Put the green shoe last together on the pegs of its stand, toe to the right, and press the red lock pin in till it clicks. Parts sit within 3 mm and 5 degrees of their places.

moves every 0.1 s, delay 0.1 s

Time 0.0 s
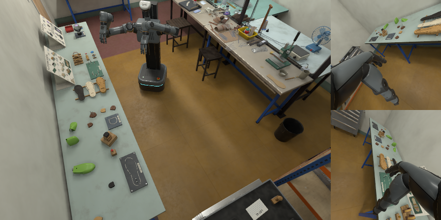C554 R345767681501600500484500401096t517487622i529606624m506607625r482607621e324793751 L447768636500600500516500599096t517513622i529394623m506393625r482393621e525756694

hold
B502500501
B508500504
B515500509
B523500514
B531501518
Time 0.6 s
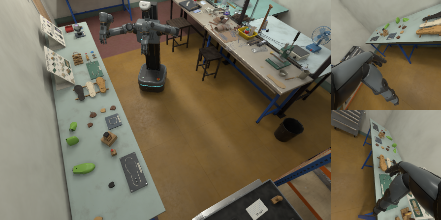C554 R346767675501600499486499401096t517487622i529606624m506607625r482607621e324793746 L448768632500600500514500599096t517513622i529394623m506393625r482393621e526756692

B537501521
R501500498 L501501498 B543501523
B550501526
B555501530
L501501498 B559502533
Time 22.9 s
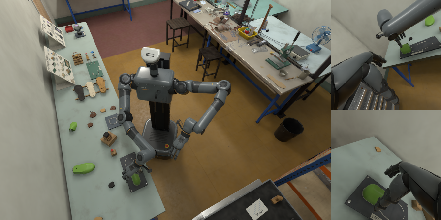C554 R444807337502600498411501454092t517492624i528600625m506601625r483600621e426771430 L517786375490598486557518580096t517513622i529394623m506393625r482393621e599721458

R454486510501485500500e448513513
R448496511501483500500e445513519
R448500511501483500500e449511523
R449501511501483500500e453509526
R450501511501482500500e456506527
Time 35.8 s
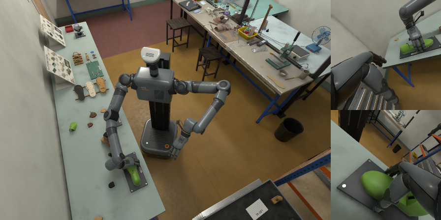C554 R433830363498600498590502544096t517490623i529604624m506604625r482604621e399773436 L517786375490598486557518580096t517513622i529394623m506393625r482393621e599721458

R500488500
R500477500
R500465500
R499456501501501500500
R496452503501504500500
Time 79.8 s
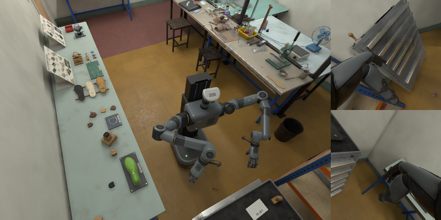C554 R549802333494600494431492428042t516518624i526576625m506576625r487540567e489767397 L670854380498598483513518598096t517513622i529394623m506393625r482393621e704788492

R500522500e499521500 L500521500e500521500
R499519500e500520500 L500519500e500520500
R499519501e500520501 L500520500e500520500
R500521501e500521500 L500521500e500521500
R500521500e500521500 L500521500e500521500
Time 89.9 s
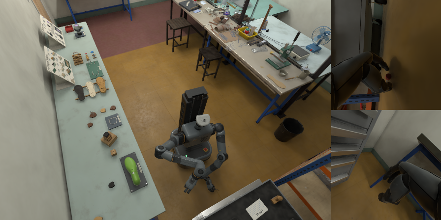C554 R549884333494600494431492428042t516518624i526576625m506576625r487540567e489851397 L635999364569570482506519598021t514479623i526428625m506456575r487460567e644927416

L501500500t504500500
Lt504500500
L501501500
Lt503497500i500502500
Lt501495500i499505500
hold
Lt501495500i500505500
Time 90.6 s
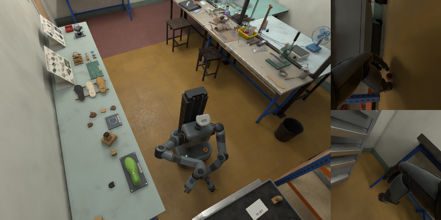C554 R549884333494600494431492428042t516518624i526576625m506576625r487540567e489851397 L635999364569570482506519598020t516479624i526430625m506456575r487460567e644927416

Lt501495500i499505500
Lt501495500i499505500
Lt501494500i499505500
Lt501495500i499505500
Lt501495500i500505500
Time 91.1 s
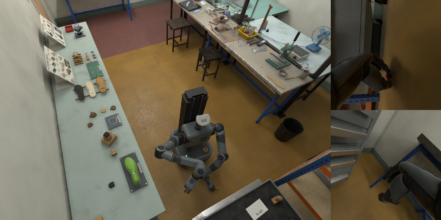C554 R549884333494600494431492428042t516518624i526576625m506576625r487540567e489851397 L635999364569570482506519598010t516473624i525438625m506456575r487460567e644927416

Lt501495500i500505500
Lt501498499i500502499
Lt501494498i500506497m500500499r500500499
Lt501493498i499507497m500500497r500500497
Lt501495499i500504499
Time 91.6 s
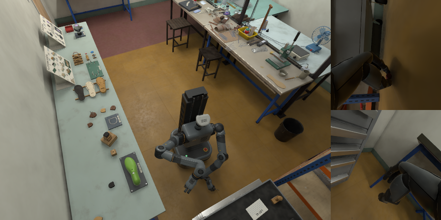C554 R549884333494600494431492428042t516518624i526576625m506576625r487540567e489851397 L635999364569570482506520598005t516470624i525441625m506456575r487460566e644927416

Lt501496499m500500497r500500497
Lm500500497r500500497
Lm500500497r500499498
hold
L500499500
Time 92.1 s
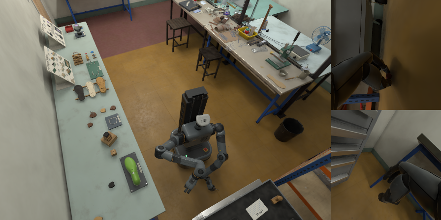C554 R549884333494600494431492428042t516518624i526576625m506576625r487540567e489851397 L635999364569570482506520598005t516470623i525441625m506456569r487459562e644927416

hold
L500498500
L500497500
L500495500
L500493500
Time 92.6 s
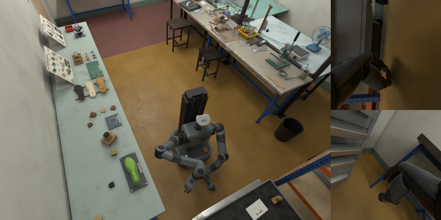C554 R549884333494600494431492428042t516518624i526576625m506576625r487540567e489851397 L635999364569570482506520598005t516470623i525441625m506456569r487459562e644927416

L500492500
L500491500
L500491500
L500491500
L500493500
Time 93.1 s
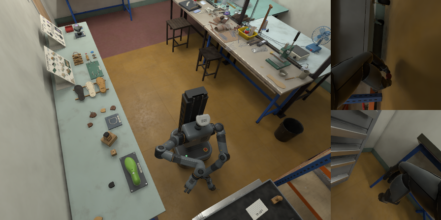C554 R549884333494600494431492428042t516518624i526576625m506576625r487540567e489851397 L635999365569570482506520598005t516470623i525441625m506456569r487459562e646923414

L500495500
hold
hold
hold
L500492500
L500484500
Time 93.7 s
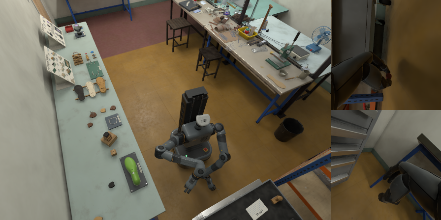C554 R549884333494600494431492428042t516518624i526576625m506576625r487540567e489851397 L635999365569570482506520598005t516470623i525441625m506456569r487459562e647921413

L500474499
L499467499
L500461499501500502500e505460489
L499458499501499504500t501495499i500506498m500500499r500500499e506456491
L497456498502499506500t501494499i500507498m500500498r500500498
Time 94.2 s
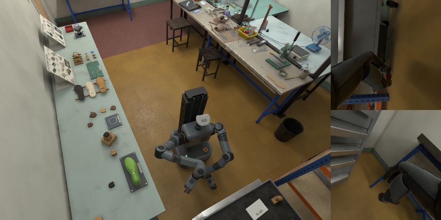C554 R549884333494600494431492428042t516518624i526576625m506576625r487540567e489851397 L635999364568571482506519598005t516470623i525441625m506456569r487459562e650906409

L496457497503499508500t501493498i499508497m500500497r500500497
L496457497503499510500t501492498
L495456497503499512500t501491498i499509497m500499498r500499498
L494456496503499514500t502491498m500499498r500499498
L493457495504499514500m500499498
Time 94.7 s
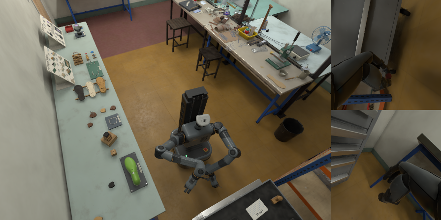C554 R549884333494600494431492428042t516518624i526576625m506576625r487540567e489851397 L633989363555582486502516599005t515470623i524442625m506456566r487458558e660882410

L494457496504499514500
L494457496504499514500
L494457496504499514500e527477525
L495457495503499514500e528485527
L495458496503499514500
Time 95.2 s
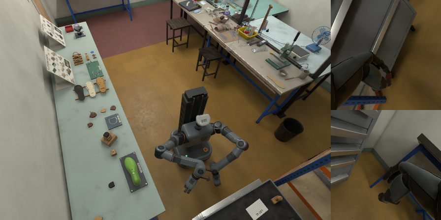C554 R549884333494600494431492428042t516518624i526576625m506576625r487540567e489850397 L628966361531595493497509600005t515469623i524442625m506455564r486458557e674865421

L495458496504499514500
L495457495504499515500
L495458495503499515500
L495458495503499514500
L495458496504500514500
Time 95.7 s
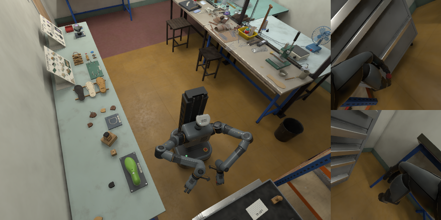C554 R549884333494600494431492428042t516518624i526576625m506576625r487540567e489851397 L624942359505600499494502600005t515469623i524442625m506455564r486458557e685858435

L495458496504500515500
L495459496503499515500
L495459496503499514500
L494459496503499514500t503493498i500507497
L494459496503499514500t503492498i499508497e504499507
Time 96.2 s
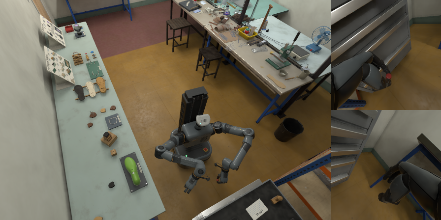C554 R549884333494600494431492428042t516518624i526576625m506576625r487540567e489851397 L620919358478597505494494600005t515469623i524442625m506455564r486458557e691858443

L495460496503499514500t503493498e503499505
L494459496503499515500t502494499i500506498e503502503
L494460496503500515500t502493498i500507497e502502502
L495462496503500514500i499506498
L495464497502499512500t501494499m500500501
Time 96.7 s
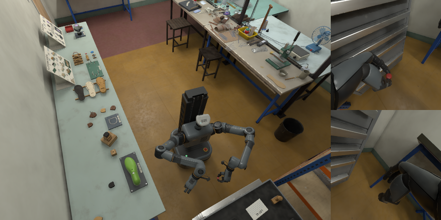C554 R549884333494600494431492428042t516518624i526576625m506576625r487540567e489851397 L616895356453588510495487599006t516470623i525442624m506455564r486458557e693858446

L495472498502499510500t501496499i500504499m500501502r500500502
L496480498501500507500m500501503
L498490499501500504500m500501503r500501503
hold
hold
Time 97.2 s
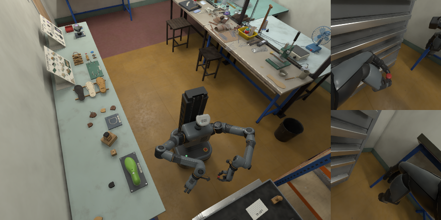C554 R549884333494600494431492428042t516518624i526576625m506576625r487540567e489851397 L613882354439579512497483598005t516470623i525441625m506456567r487458559e692858445

hold
R500499500 L501499500
R500497500e500497500 L501497500e500496501
R500494500e500493500 L500494500e500493501
R500490500e500490500 L499490500e500490500
R500487500e500487500 L500487500e500487500
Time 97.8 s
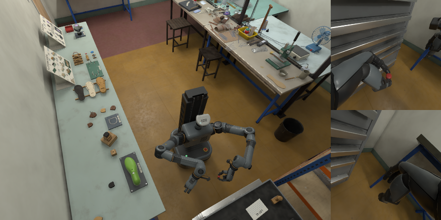C554 R549883333494600494431492428042t516518624i526576625m506576625r487540567e489849397 L613880354439578512496482598005t516470623i525441625m506456567r487459560e692857445

R500485500e500484500 L500484500e500484501
R500482501e500482500 L500481501e500482501
R500478500e500481500 L500479500e500481500
R500476500e500480500 L500476500e500480500
R500476500e500479500 L500476500e500479500
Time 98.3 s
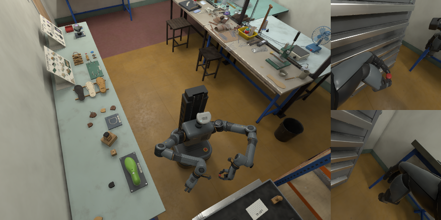C554 R549873333494600494431492428042t516518624i526576625m506576625r487540567e490840397 L613871354439578512496482598005t516470623i525441625m506456567r487459560e692848445

R500478500e500479500 L500477500e500479500
R500480500e500479500 L500480500e500479500
R500480500e500479500 L500480500e500479501
R500479500e500479500 L500479500e500479501
R500479501e500480500 L500479500e500480500
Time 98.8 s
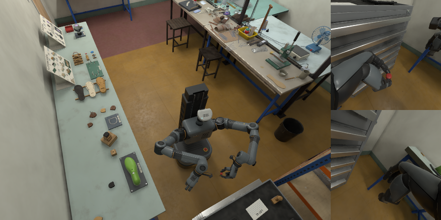C554 R549861333494600494431492428042t516518624i526576625m506576625r487540567e490829397 L613858354439578512497482598005t516470623i525441625m506456567r487459560e692836445

R500481500e500480500 L500481500e500481500
R500481500e500480500 L500480500e500481500
R500480500e500480500 L500480500e500480500
R500479500e500480500 L500479500e500480500
R500480500e500481500 L500480500e500480500
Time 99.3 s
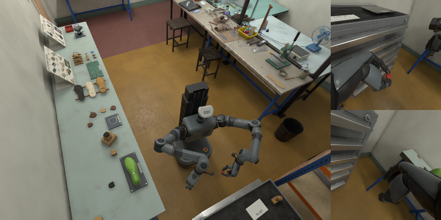C554 R549850333494600494431492428042t516518624i526576625m506576625r487540567e490817397 L613847354439578512496482598005t516470623i525441625m506456567r487459560e692825445

R500481500e500481500 L500481500e500481501
R500483500e500482500 L500483500e501482501
R500482501e500482500 L500482500e501482500
R500481501e500481500 L500481500e501481500
R500479500e500480500 L500478501e500479500
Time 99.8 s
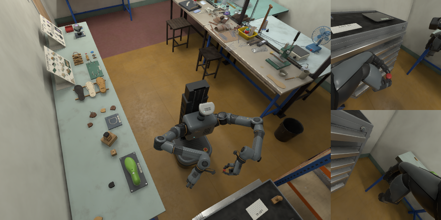C554 R549839333494600494431492428042t516518624i526576625m506576625r487540567e490807397 L613837354439578512497482598005t516470623i525441625m506456567r487459560e692815445

R500479500e500479500 L500479501e500479501
R500480500e500480500 L500480500e500480500
R500480500e500480500 L500481500e500481500
R500480500e500480500 L500481500e500481500
R500481500e500481500 L500481500e500480500
